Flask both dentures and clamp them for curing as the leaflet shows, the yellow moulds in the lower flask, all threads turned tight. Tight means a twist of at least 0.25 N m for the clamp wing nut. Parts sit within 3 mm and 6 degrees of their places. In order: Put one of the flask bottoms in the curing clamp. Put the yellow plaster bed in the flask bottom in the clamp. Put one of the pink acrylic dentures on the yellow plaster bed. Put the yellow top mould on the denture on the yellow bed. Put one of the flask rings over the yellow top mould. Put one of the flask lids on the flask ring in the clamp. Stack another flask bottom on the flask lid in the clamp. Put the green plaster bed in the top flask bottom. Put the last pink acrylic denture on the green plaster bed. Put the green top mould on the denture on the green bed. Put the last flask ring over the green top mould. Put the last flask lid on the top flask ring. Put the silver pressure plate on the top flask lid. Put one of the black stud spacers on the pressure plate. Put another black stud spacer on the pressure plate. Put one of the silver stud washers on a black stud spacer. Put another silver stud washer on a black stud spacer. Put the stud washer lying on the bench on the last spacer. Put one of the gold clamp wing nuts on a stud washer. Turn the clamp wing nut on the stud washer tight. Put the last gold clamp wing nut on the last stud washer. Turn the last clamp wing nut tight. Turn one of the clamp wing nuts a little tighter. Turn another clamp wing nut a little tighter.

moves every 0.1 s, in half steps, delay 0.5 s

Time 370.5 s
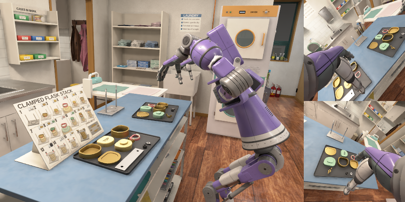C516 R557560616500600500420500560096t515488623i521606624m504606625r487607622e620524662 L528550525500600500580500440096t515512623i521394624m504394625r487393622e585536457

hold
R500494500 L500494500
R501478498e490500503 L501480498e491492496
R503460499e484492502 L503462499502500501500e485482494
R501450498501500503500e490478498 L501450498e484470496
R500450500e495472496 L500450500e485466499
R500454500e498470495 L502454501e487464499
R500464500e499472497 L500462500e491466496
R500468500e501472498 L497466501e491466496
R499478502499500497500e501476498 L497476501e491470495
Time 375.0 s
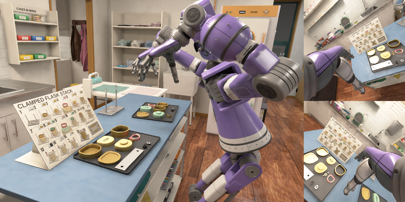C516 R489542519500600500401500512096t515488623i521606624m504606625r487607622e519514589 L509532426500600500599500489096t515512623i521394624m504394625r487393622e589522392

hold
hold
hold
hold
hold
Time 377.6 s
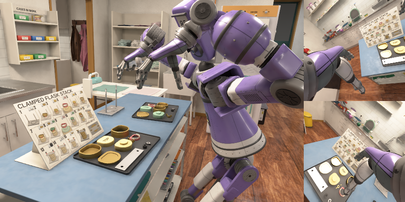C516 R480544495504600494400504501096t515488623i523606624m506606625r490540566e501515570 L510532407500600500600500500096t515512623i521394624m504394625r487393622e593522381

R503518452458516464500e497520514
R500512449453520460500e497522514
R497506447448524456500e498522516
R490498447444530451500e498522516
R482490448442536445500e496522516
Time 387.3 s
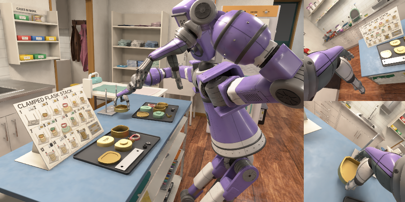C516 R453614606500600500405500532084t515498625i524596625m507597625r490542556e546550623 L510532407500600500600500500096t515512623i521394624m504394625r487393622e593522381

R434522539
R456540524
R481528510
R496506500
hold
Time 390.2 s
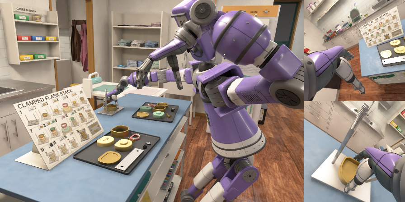C516 R429623631500600500406500535095t515492624i524602625m507602626r490541561e523557610 L510532407500600500600500500096t515512623i521394624m504394625r487393622e593523381

R582488448e586476548
R588496439e584480539
R583498429e568484528
R572502419e553494518
R555502408e529502509
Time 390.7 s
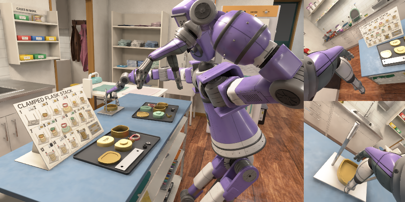C516 R433615628500600500406500535096t515491624i524602625m507602626r490540565e532553617 L510532407500600500600500500096t515512623i521394624m504394625r487393622e593523381

R534502400498502499500e498502499
R525504392e479502494
R516502391
R513502389
R514502392
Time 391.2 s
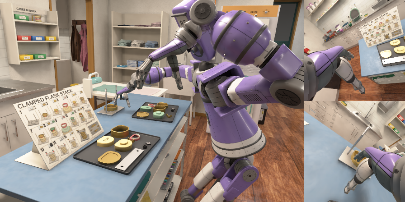C516 R454613609499600501406499535096t515491624i524602625m507602626r490540566e548550624 L510532407500600500600500500096t515512623i521394624m504394625r487393622e593522381

R515502390
R513502394499502497500
R514502392e427510455
R514502392500500500500e426510448
R513500394e427514440
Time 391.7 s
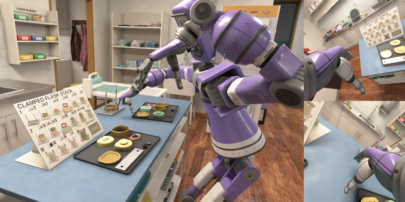C516 R460614580499600500407499536096t515491624i524602625m507602626r490540566e538552620 L510532407500600500600500500096t515512623i521394624m504394625r487393622e593522381

R514504392e426520431
R513502394e431518424
R514502392500502500500e432518414
R513500389500502500500e438518405
R514502392e448518403
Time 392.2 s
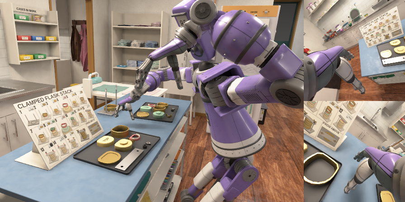C516 R465614550500600500407500537096t515491624i524602625m507602626r490540566e519556607 L510532407500600500600500500096t515512623i521394624m504394625r487393622e593522381

R515502390e453516398
R514502392e463516396
R513506400e474514402
R510514414e480500413
R508518445e488490442
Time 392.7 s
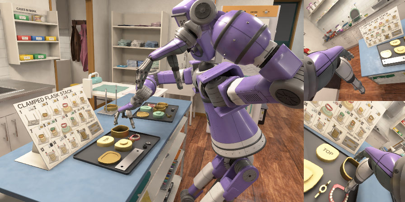C516 R468615520500600500408500538096t515491624i524602625m507602626r490540566e501561582 L510532407500600500600500500096t515512623i521394624m504394625r487393622e593522381

R503508475e495492474
Re498496495
R499500502
R499498502500502500500
hold
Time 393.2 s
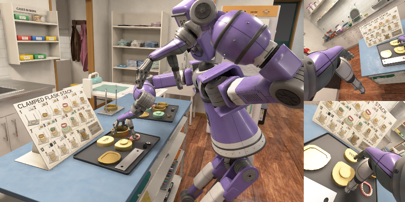C516 R472617494500600500407500538096t515491624i524602625m507602626r490540566e495562558 L510532407500600500600500500096t515512623i521394624m504394625r487393622e593522381

hold
R499518502t500505500i500495500m500496500
R499534504
R499534502t500503500i500498500m500501500
R500528500t500507501i500497501m500496500r500500499
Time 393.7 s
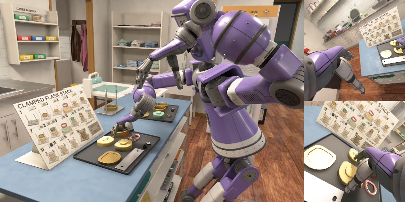C516 R472618492500600500408500539096t515491624i524602625m507602626r490540566e494562557 L510532407500600500600500500096t515512623i521394624m504394625r487393622e593523381

R500516500t500501500i500499500m500498500r500501500
Ri500499500r500500501
Rr500500501
Rt500498500i500501500
Rt500503500i500498500m500498500
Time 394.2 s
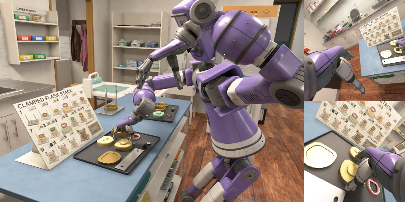C516 R472624493500600500408500539088t515496624i524598625m507600626r490540566e495566557 L510532407500600500600500500096t515512623i521394624m504394625r487393622e593523381

Rt500505500i500496500m500495500
Ri500496500
Rt500505500i500496500m500495500
Rt500505500i500496500m500495500
Rt500501500i500496500m500495500
Rt500506500i500498500m500498499r500500499
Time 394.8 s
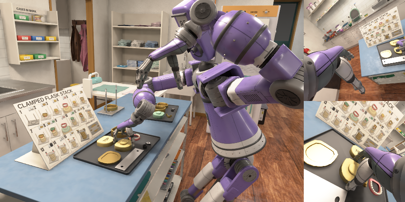C516 R472625493500600500408500539080t515500624i524595626m506595626r490540567e495566557 L510532407500600500600500500096t515512623i521394624m504394625r487393622e593523381

Rt501519500i499493500m500493499r500500497
Rt502532497i499487500m500487498
R500500500t502534496i499485500m500484498r500500497
R500496500t502534496i499482500m500482498r500500497
R500468500r500500497
R499440504m499482498r500500497e494466510
R496438528t502535495r500500497e496460533
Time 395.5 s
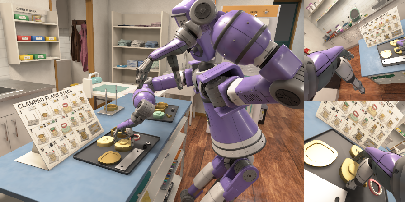C516 R472625493500600500408500539072t515504624i524591625m506591625r490540565e495566557 L510532407500600500600500500096t515512623i521394624m504394625r487393622e593523381

R493450557500498500500e504468562
R490472582r500501497e514478585
R488488598e526482598
R488498603e537486600
R488498605500498500500t501534495r500501499e545486599
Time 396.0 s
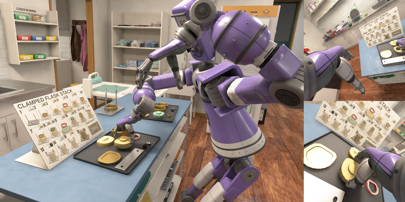C516 R472617494500600500408500539071t515504625i524590626m506590625r490540560e494560561 L510532407500600500600500500096t515512623i521394624m504394625r487393622e593522381

R486498602e551486595
R486498602e558484589
R488498605e563482582
R488498603500498500500
R488498605
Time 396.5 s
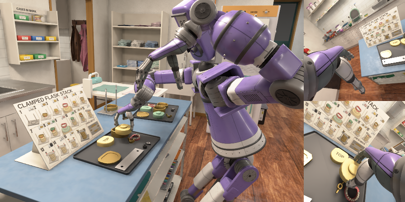C516 R469612518500600500407500538071t515505625i524590626m506590625r490541557e502556586 L510532407500600500600500500096t515512623i521394624m504394625r487393622e593523381

R486496602
R486498604502500501500
R486498602502498501500e567484543
R488498603500498500500
R488496603
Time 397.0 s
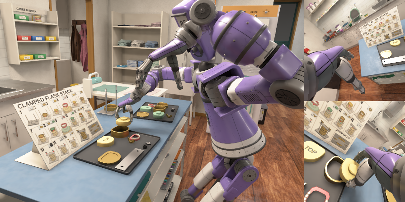C516 R465612547500600499407500536071t515505624i524590626m506590625r490542556e520552609 L510532407500600500600500500096t515512623i521394624m504394625r487393622e593523381

R488498603500498500500
R486496602
R485496601
R483498600
R473498599502498501500
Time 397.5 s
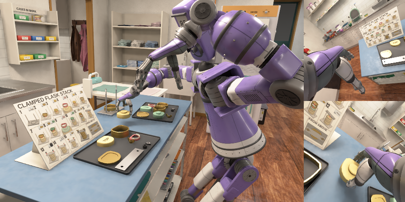C516 R461612575500600500406500535071t515505624i524590626m506590625r490542556e539549620 L510532407500600500600500500096t515512623i521394624m504394625r487393622e593523381

R461498594
R445498586e469496490
R433498575e449496482
R421498566
R418502556
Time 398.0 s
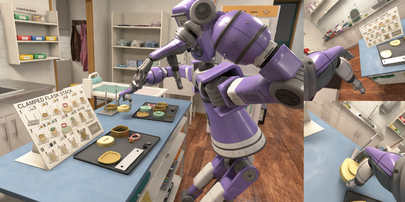C516 R457611603500600500406500534071t515505624i524590626m506590625r490542556e548549624 L510532407500600500600500500096t515512623i521394624m504394625r487393622e593523381

R426506547
R444512534
R469510518
hold
hold
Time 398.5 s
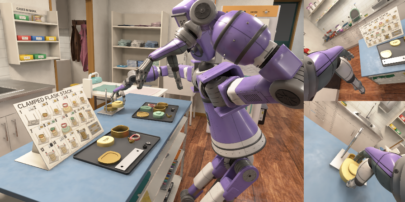C516 R439612625500600500406500533071t515505624i524590626m506590625r490542556e534550618 L510532407500600500600500500096t515512623i521394624m504394625r487393622e593523381

hold
R499508497500498500500
R499518497
R499526497499498502500
R500524500
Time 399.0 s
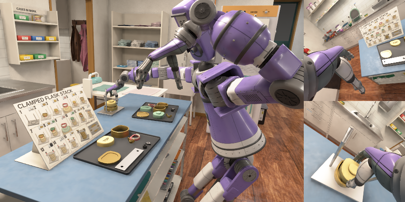C516 R429614632500600500406500533071t515505624i524590626m506590625r490542556e525552612 L510532407500600500600500500096t515512623i521394624m504394625r487393622e593523381

R500514500
hold
hold
R501502498499500497500t500526498i499487500m500487499r500501500
Rt500509500i500496500m500496500
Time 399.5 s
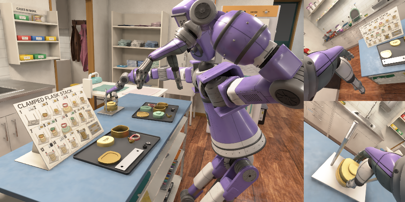C516 R429618631499600500405499532071t515505624i524590626m506590625r490542556e524555611 L510532407500600500600500500096t515512623i521394624m504394625r487393622e593523381

Rt500499500i500501500m500501500r500499500
Rt500499500r500499500
R500502500t500499500i500502500m500502500
Rt500499500i500502500m500503500
Rt500494500i500506500m500506500r500500502
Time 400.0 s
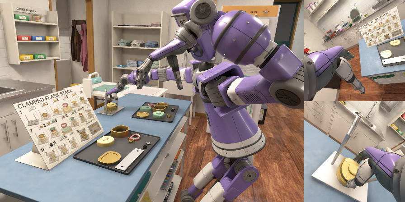C516 R429619631499600500405500532072t515504624i524590626m506590625r490543556e524555611 L510532407500600500600500500096t515512623i521394624m504394625r487393622e593523381

Rt501493500i500507500m500506500r500499505
Rt501496500m500503500r500499505
Ri500501500r500499506
Rt500501500i500498500r500499505
hold
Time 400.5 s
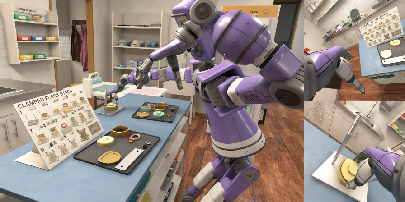C516 R429619631500600500405500532079t514500624i524594626m506594625r490542557e524555611 L510532407500600500600500500096t515512623i521394624m504394625r487393622e593523381

R500496500r500500502
R500482500
R500466500
R500458500
R500464500
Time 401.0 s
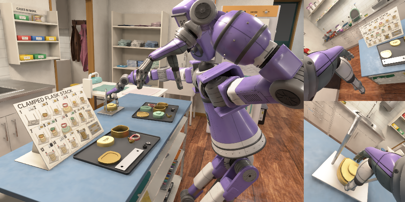C516 R429619631500600500405500532086t515496624i524597626m506598625r490540565e524555611 L510532407500600500600500500096t515512623i521394624m504394625r487393622e593523381

R500478500
R500492500
hold
hold
hold
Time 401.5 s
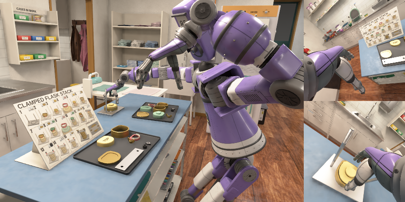C516 R429611631500600500405500532086t515496624i524597626m506598625r490540566e525552612 L510532407500600500600500500096t515512623i521394624m504394625r487393622e593523381

Rt500499500i499501500m500494500
Rt500496500i496504500m499473493
Rt500494499i493507499m499452471
Rt500493499i493506498m500456455
Rm501475462
Rm501493482
Rm501498493
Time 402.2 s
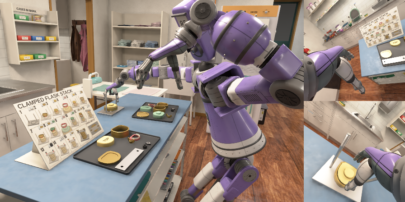C516 R429610631500600500405500532085t515496624i523598626m506594625r490540566e525551612 L510532407500600500600500500096t515512623i521394624m504394625r487393622e593523381

Rm500500495
hold
hold
hold
hold
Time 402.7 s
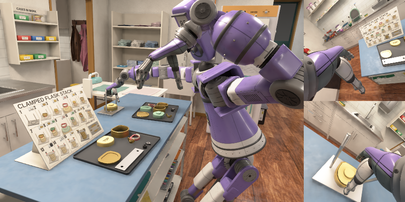C516 R429610631500600500405500532071t515488623i515605624m506544579r490540566e525551612 L510532407500600500600500500096t515512623i521394624m504394625r487393622e593523381

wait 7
R528500483t500509502i500489502e530486522
R557498462t500515501i500483499
R578496453t500515500i500484496
R584498444t500510495i500488489
R583498435t500508491i500495492
R576500426t500504493i500498494
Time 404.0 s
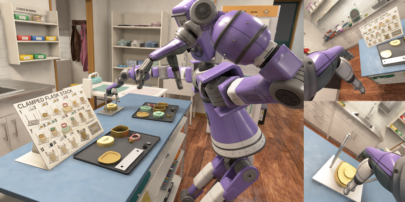C516 R430610631500600500405500532071t515488623i515605624m506544575r490540566e528550614 L510532407500600500600500500096t515512623i521394624m504394625r487393622e593523381

R564502417t500503494
R554502409t500502499i500497499m500500499
R540504406500502500500t498502497i499500500
R533506403t500501498
R527506401499502497500e472500494
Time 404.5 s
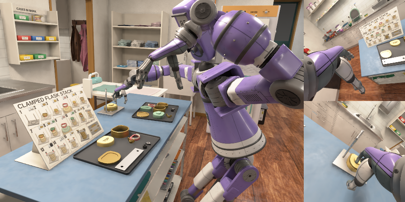C516 R450610616499600500405499532040t515508618i516583615m506544575r490540566e548548624 L510532407500600500600500500096t515512623i521394624m504394625r487393622e593523381

R529506398499502497500e461500489
R527504401e454504485
R530506400500502500500e446508479
R529506402e438510472
R528506399e430512464
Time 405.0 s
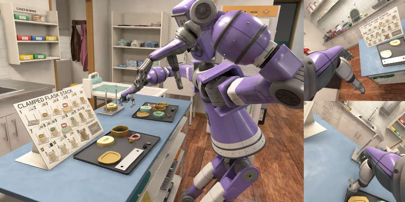C516 R463611590499600500406499533037t515511614i515583614m506544574r490540566e548548624 L510532407500600500600500500096t515512623i521394624m504394625r487393622e593523381

R528506399499502497500
R529506402
R530506400500502500500
R528506399e418520423
R528508399e423518417
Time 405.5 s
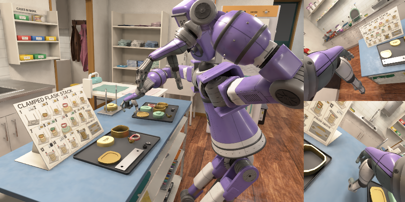C516 R471612563499600500406499535037t515511613i515583614m506544574r490540566e532551617 L510532407500600500600500500096t515512623i521394624m504394625r487393622e593523381

R529514404501502498500e431526411
R522530427e453532426
R515542450
R507528477
R502510494
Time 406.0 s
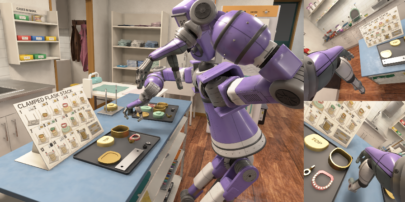C516 R479614535499600500407499536037t515511613i515583614m506544574r490540566e510556598 L510532407500600500600500500096t515512623i521394624m504394625r487393622e593523381

hold
hold
R508520497500502500500
R513536494500504500500
R508534497
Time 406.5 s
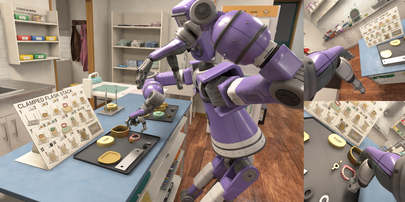C516 R484621521500600501407500537037t515511613i515583614m506544574r490540566e504563586 L510532407500600500600500500096t515512623i521394624m504394625r487393622e593523381

R497526501
R490514505
R484504507
R487504506
R492508503
